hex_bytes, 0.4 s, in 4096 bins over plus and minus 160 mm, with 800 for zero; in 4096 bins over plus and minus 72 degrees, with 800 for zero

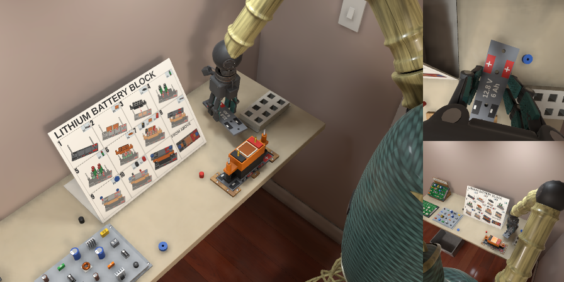R 33 1039 1068, -5 100 6, 83 0 56, 53. Camera 1964, 0 75 67, 100 0 0

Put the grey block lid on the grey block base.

50C7415117BB7F5BAA9CB
